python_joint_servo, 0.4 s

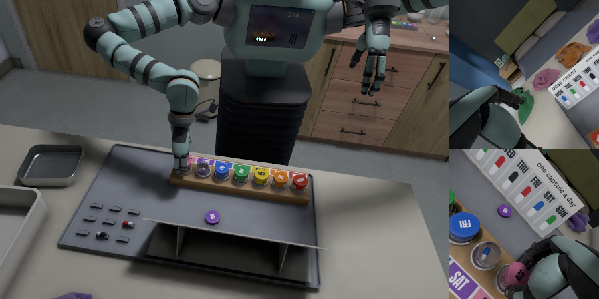R joints 52 73 -56 123 80 -90 99, 441 -258 81, -24 3 -97, 96 -14 -24, 34, tips 13 17 104, 18 63 105, 4 63 105. L joints 122 65 -80 113 118 -99 107, 474 107 390, 0 0 -100, -100 0 0, 81, tips 13 10 103, 18 -89 104, 3 -90 105. Torso joints 245. Base. Camera 1042 -196 721, -71 5 -70, 0 100 7
right.servo_j([0.909, 1.273, -0.977, 2.138, 1.399, -1.572, 1.732])
right.gripper.move(0.034)
right.move_thumb(0.013, 0.017, 0.104)
right.move_index(0.018, 0.063, 0.105)
right.move_middle(0.004, 0.063, 0.105)
left.servo_j([2.132, 1.129, -1.393, 1.969, 2.057, -1.736, 1.865])
left.gripper.move(0.081)
left.move_thumb(0.013, 0.010, 0.103)
left.move_index(0.018, -0.089, 0.104)
left.move_middle(0.003, -0.090, 0.105)
torso.move(0.245)
base.move(0.000, 0.000, 0.000)

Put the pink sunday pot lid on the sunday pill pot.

right.servo_j([0.801, 1.297, -0.992, 2.275, 1.033, -1.528, 1.885])
right.gripper.move(0.019)
right.move_thumb(0.013, 0.028, 0.102)
right.move_index(0.018, 0.055, 0.104)
right.move_middle(0.004, 0.059, 0.104)
left.servo_j([2.129, 1.128, -1.393, 1.968, 2.054, -1.734, 1.864])
